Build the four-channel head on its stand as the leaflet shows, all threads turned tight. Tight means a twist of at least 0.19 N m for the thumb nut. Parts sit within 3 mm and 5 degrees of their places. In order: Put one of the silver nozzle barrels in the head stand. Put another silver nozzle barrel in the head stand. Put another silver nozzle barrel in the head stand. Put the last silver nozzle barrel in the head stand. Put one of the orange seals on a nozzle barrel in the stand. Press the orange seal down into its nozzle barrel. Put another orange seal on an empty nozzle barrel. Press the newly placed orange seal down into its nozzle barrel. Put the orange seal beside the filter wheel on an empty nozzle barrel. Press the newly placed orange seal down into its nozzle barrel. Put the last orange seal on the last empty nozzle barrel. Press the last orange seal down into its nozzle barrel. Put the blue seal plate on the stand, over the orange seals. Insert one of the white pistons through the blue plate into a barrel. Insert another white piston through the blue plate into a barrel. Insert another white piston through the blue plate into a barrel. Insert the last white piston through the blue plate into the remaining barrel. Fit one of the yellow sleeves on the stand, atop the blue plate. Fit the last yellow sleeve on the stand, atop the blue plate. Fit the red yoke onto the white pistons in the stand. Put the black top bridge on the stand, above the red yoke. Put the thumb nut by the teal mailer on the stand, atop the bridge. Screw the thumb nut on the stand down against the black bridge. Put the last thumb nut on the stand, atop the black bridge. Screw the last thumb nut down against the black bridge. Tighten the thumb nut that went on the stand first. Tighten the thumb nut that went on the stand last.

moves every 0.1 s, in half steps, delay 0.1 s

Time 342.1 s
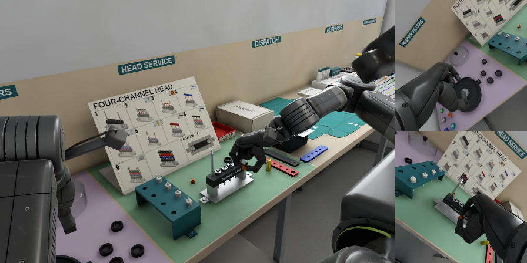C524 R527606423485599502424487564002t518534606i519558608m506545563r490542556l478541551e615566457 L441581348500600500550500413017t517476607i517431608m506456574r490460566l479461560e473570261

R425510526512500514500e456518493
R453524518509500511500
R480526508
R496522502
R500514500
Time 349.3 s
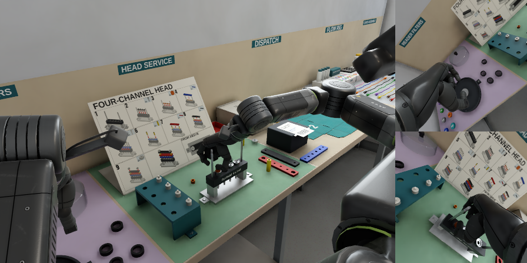C524 R508611431492600497423496564011t517529604i518566608m506543574r490541566l478539559e601569454 L442581347500600500550500413017t517476607i517431608m506456574r490460566l479461560e473570261

Rt501499504
R502524504t501498505
Rt501497506
hold
Rt501496506
R500516503 L504500512500502500500t500498499i500501499
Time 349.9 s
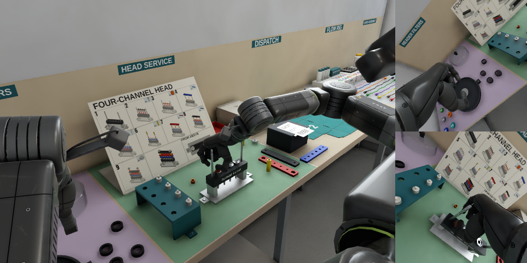C524 R508612430492600497423496564009t517530603i518566608m506543574r490541566l478539559e601569454 L442581347500600500550500413017t517476607i517431608m506456574r490460566l479461560e473570261

R500502503t501495507 L512506528500506500500t500497499i500503499m500500499r500500499l500500499
R500486503t500494507 L525514552498512499500i500502500m500500501r499500500l500499500
R503470502 L538520574500518497500t500499500i500501500m500500501
R515450506e510470500 L548524588500522497500t500497499i500503499m500500499r500500499l500500499
R535428513t500500499e531458505 L554526593501524498500t500501500i500501500m499500500r501500500l500501500e475476553
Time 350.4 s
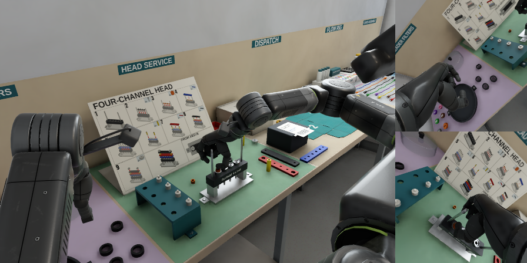C524 R508608431493600497423497564014t517525610i518566608m506543574r490541566l478539559e601568454 L447584358501600500542499409013t517473606i517433607m506457574r490460566l479460559e470568265

R557420523501500498500t500503496 L556530594501524498500t500499500i500503500m500500499r500500499e479474554
R577424530 L556528594501524498500i500500501m500500501r500500501
R588438535502500497500 L555532595501524498500i500501500r499500500l501500500
R593450539 L552534596502524497500i500499500r500500501
R594456540501500496500 L552534596502524497500
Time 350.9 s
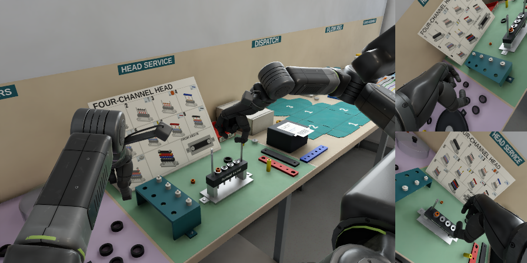C524 R524591438494600498423497564012t517528607i518566608m506543574r490541566l478539559e615559456 L460592382503600499522499402011t517472606i518435608m506457574r490460566l479461559e465563281

R596460541 L552534596501524498500e485492587
R599464541501500496500 L553534594501524498500e490492591
R600468542 L553534594501524498500e494496591
R600472542502500497500 L552536593502524497500
R602476543502500497500e597510481 L552536593502524497500
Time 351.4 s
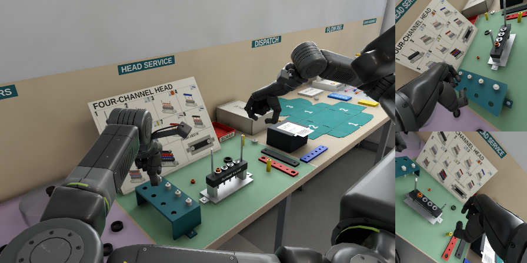C524 R548582448497600499424498564012t517528607i518566608m506543574r490541566l478539559e638559456 L473601406505600499501499400011t517472606i518434608m506457574r490460566l479461559e461561303

R599484541501500496500e592512477 L550538592501524498500
R595488538501500496500 L551540590501524498500
R582498533 L551544590501524498500
R557508523 L548546588502522497500
R532512513 L544552580501520498500e530532590
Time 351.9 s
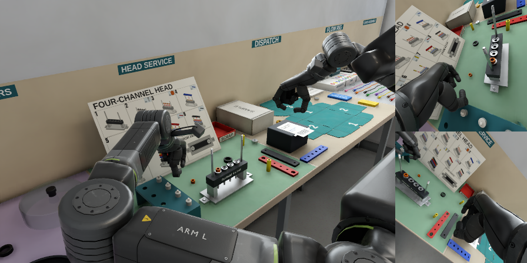C524 R571580458499600500423499564012t517528607i518566608m506543574r490541566l478539559e660563451 L485612429507600497480499402011t517472606i518434608m506457574r490460566l479461559e464566328

L536558570501518498500e531534578
R501500498501500498500 L524556546501514498500e524534556
L512548521
R499496494 L502532504
hold
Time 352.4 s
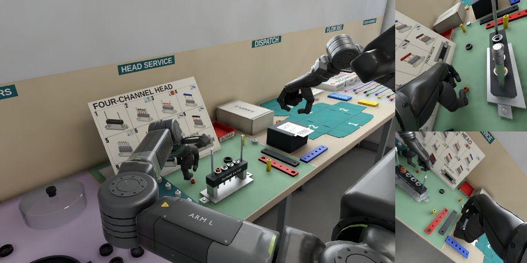C524 R573581460500600500423500564012t517528607i518566608m506543574r490541566l478539559e664565449 L492625442508600497469499405011t517472606i518434608m506457574r490460566l479461559e470574344

L500502497
hold
hold
L500498497
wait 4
R498496496 L496498495
R496496495
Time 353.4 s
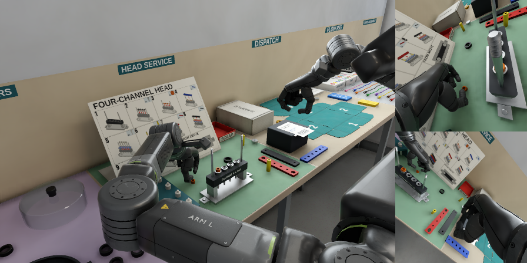C524 R574581459500600500423500564012t517528607i518566608m506543574r490541566l478539559e664565449 L492627442508600497469500405011t517472606i518434608m506457574r490460566l479461559e470575344

hold
hold
hold
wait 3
L501508496
L501520496
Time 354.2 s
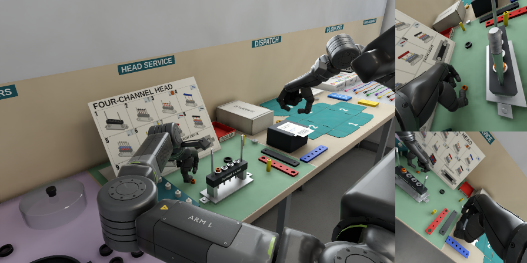C524 R573581459500600500423500564012t517528607i518566608m506543574r490541566l478539559e664565449 L492627442508600497469500405011t517472606i518434608m506457574r490460566l479461559e469575344

L501526496
L500524497
L500514497
hold
hold
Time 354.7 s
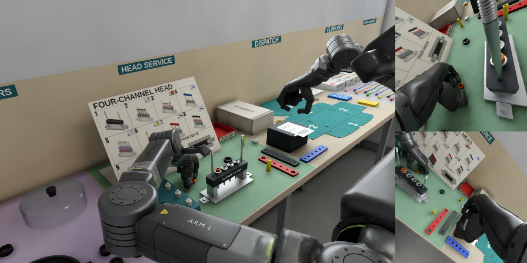C524 R573581459500600500423500564012t517528607i518566608m506543574r490541566l478539559e664565449 L492632442508600497469500405011t517472606i518434608m506457574r490460566l479461559e469578344

hold
Lt501496500i501505500
hold
Li500505500
Lt500498500i500505500
Lt500498500i500505500
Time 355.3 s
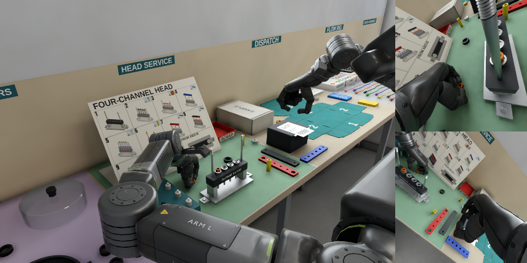C524 R573581459500600500423500564012t517528607i518566608m506543574r490541566l478539559e664565449 L492632442508600497469500405005t518468606i518439608m506457574r490460566l479461559e469578344

Li501505500
Lt500501499i500501499
Lt500498499i500502498m500500498r500500498l500499498
Lt500497498i500503497m500500497r500500497l501500497
Lt501495498i501504498m500500497
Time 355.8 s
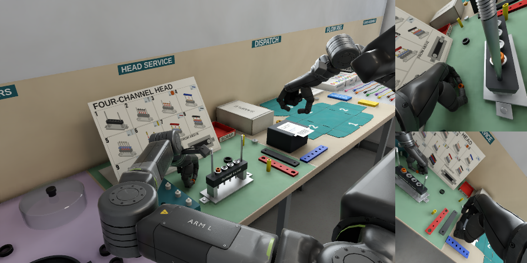C524 R573581459500600500423500564012t517528607i518566608m506543574r490541566l478539559e664565449 L492632442508600497469500405003t518467606i518442607m506456573r490460565l479461558e469578344

Li501505498m500500497r500500497l501500497
Lt500498500i501503499m500500497r500500497
Lt499499500m500500497
Lm500500497r500499498l500499499
Li500503499
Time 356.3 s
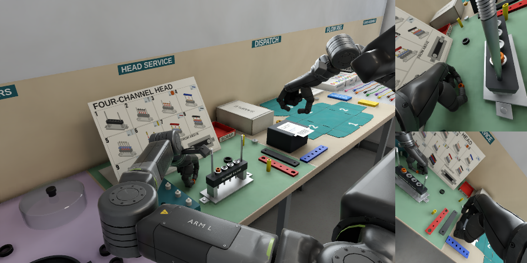C524 R573581459500600500423500564012t517528607i518566608m506543574r490541566l478539559e664565449 L492632442508600497469500405002t518466606i519442608m506456568r490460561l479461555e469578344

L500494497
L500478497
L502454497503498500500
L505422496504492501500e497456490
L508398496506488499500e496444488
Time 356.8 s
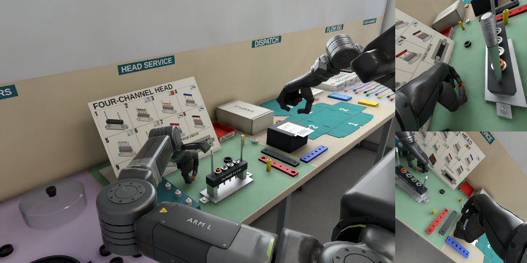C524 R573581459500600500423500564012t517528607i518566608m506543574r490541566l478539559e664565449 L492627442508600498470501405002t518466606i518442608m506456567r490459560l479460554e469577343

L512382496507486500500e499436487
L521382495508484499500e502436487
L535382495510482500500e506432487
L549394493511480498500e510434490
L573416493514476498500
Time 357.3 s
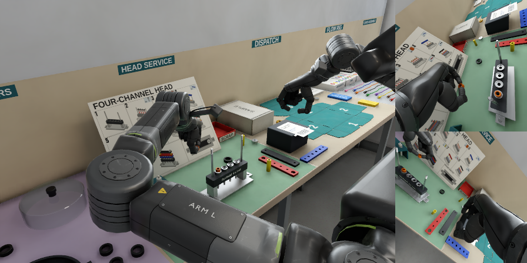C524 R573581459500600500423500564012t517528607i518566608m506543574r490541566l478539559e664565449 L498599442508599506483507402002t518466606i518442608m506456567r490459560l479460554e469561340

L592448492516470499500
L605494491518468498500
L602536491518470498500
L582572492514474498500
L557582496511478498500t501498499i501504498
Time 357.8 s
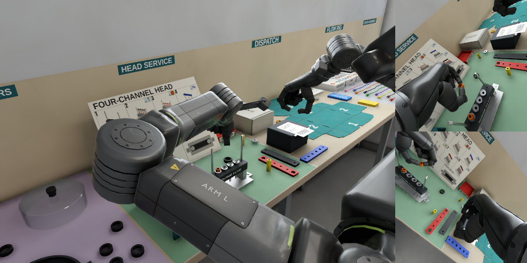C524 R573581459500600500423500564012t517528607i518566608m506543574r490541566l478539559e664565449 L520595441505598522507521403002t518466606i518442608m506456567r490459560l479460554e473548340

L530570496508484499500m500499499r499499498l500499499
L512548496t500499499i500503498
R501496496 L503526495503496500500r500500499
L501516496501498498500m500500501r500500501l500501501
L500510497t500499500
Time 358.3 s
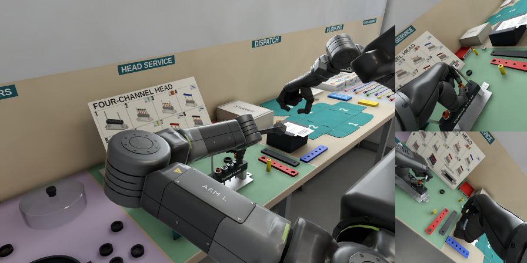C524 R573581459500600500423500564012t517528607i518566608m506543574r490541566l478539559e664565449 L526609440503596527517526405003t518466606i518442608m506455566r490459559l479459553e474556347

L498508499
L498506499
hold
hold
hold
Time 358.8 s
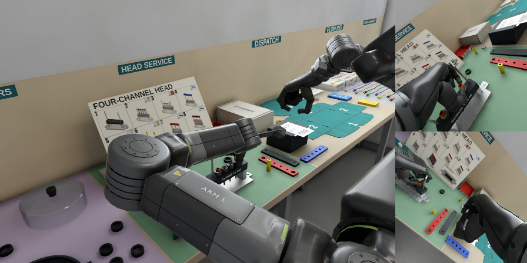C524 R573581459500600500423500564012t517528607i518566608m506543574r490541566l478539559e664565449 L526611441504596527517526405003t518467606i518442608m506456567r490458560l478460554e474558347

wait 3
L500498497502500501500
L500498497503500502500
L500502497503500502500
L500504497
L499504494
L500500493
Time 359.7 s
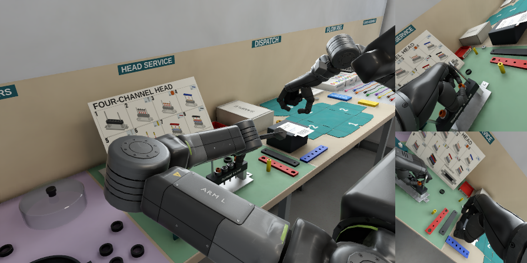C524 R573581459500600500423500564012t517528607i518566608m506543574r490541566l478539559e664565449 L526612441503596528516527405003t518467606i518442608m506456567r490458560l478460554e474558347

L501498491e501494498
L500498493498500499500
L499498494487500498500
L500500497473500496500
L500500500465500495500t499499499m500500501
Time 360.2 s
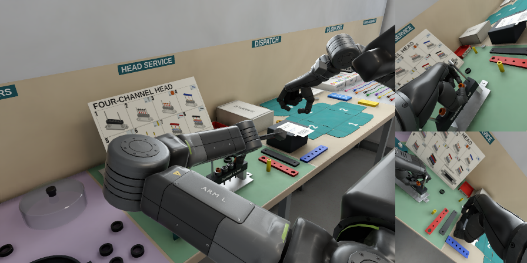C524 R573581459500600500423500564012t517528607i518566608m506543574r490541566l478539559e664565449 L526612440503597525517524404003t518467606i518441608m506456567r490458560l478460554e474557347

L500500503465500495500t499498499
L500498503476500495500i501505498m500500499r500500499
L500498503i501504499l501499499
Lt500499499i500503499m500500499l501500500
L498498499m500500501
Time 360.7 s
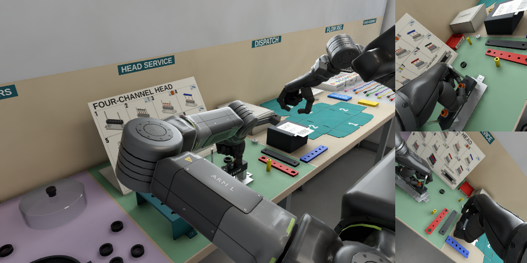C524 R573581459500600500423500564012t517528607i518566608m506543574r490541566l478539559e664565449 L526613440507600503517501401003t518467606i518442608m506456567r490459559l478460554e479553351

Lr500500501
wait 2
Lt500499500i500501500
L500496497t500500501i500501500r500500499
Lt500501500i500499500
L500496497t500502500i500498499
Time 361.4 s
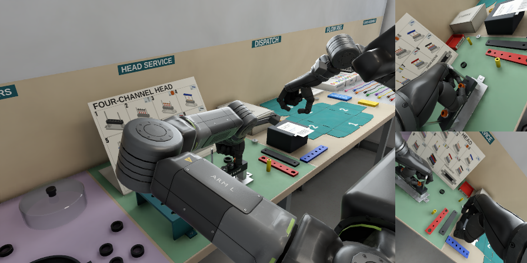C524 R573581459500600500423500564012t517528607i518566608m506543574r490541566l478539559e664565449 L526612440507600503517502402003t518467606i518442608m506456567r490459560l479460554e479553352

L500490497t500503501i500497500e504490501
L501484498t500503500i500497500
L501480498t500504500i499494500m500501502r500500502l500500502
L501482496t500502499m500501504r500500503l500501504
Lm500500505r500500503
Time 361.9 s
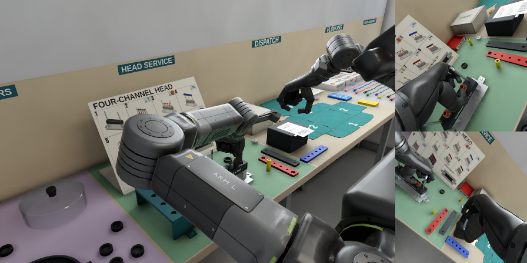C524 R573581459500600500423500564012t517528607i518566608m506543574r490541566l478539559e664565449 L526610440507600503517502402009t518471607i518437608m506456568r490459560l479460554e479551351

L500494497i500499500m500500504
Lm500500503r500500502l500500502
Lr500500502
hold
Lr500501501
Lr500501501
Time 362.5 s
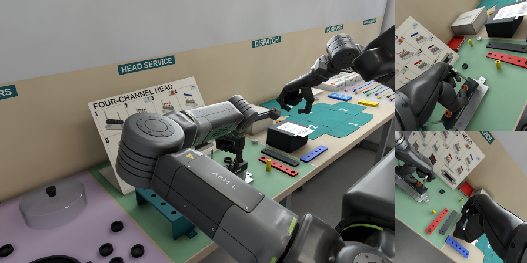C524 R573581459500600500423500564012t517528607i518566608m506543574r490541566l478539559e664565449 L526609440507600503517502402012t518472606i517434608m506457574r490459565l478461559e479550351

hold
Lr500500501
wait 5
L497496510
L497496522
L497502522
L496510512
L498516503
